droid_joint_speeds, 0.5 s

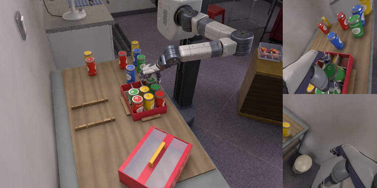R joints 108 69 -76 120 -97 90 -130, 480 -288 1133, 0 0 -100, 100 0 0, 96, tips 15 -12 123, 21 106 124, 4 106 125, -13 107 122, -28 104 102. L joints 77 105 -83 119 114 -53 -39, 379 413 938, -1 -1 -100, -71 71 0, 63, tips 15 -7 125, 24 -85 126, 6 -86 125, -10 -42 59, -22 -41 54. Torso joints 648. Camera 736 1254 1649, -26 -71 -66, -94 34 0

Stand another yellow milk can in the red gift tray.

[0.00, 0.00, 0.00, 0.00, 0.00, 0.00, 0.00, 0.00, 0.000, 0.000, 0.000, 0.000, 0.000, 0.000, 0.000, 0.000, 0.000, 0.000, 0.000, 0.000, 0.000, 0.000, 0.000, 0.06, 0.00, 0.09, 0.00, 0.02, -0.12, 0.07, 0.34, 0.000, -0.002, 0.000, 0.000, 0.000, 0.000, 0.000, 0.000, 0.000, 0.000, 0.001, 0.008, 0.000, 0.001, 0.006, 0.000]
